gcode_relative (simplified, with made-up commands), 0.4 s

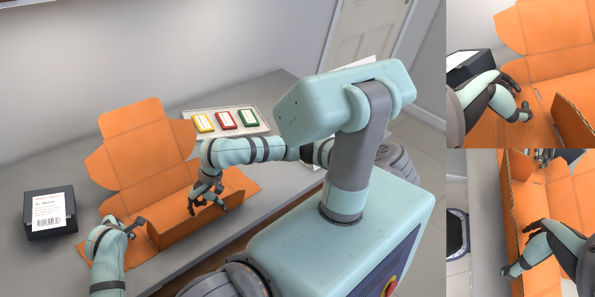R 405 -69 836, -37 -30 -88, 68 56 -48, 57, tips 13 -6 102, 13 90 103, 6 37 62. L 494 134 819, 6 -62 -79, -99 -12 1, 14, tips 14 -21 91, 14 -58 92, 5 -37 62. Base. Camera -118 450 1669, 54 -56 -63, -66 -75 10

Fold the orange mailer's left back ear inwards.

T1 G91 G1 X0.0 Y0.0 Z0.0 A0.0 B0.0 C0.0 S55.5
T1 M100 (index) 0.1 -8.2 3.3
T2 G91 G1 X30.2 Y32.3 Z0.8 A6.7 B0.6 C11.3 S14.0
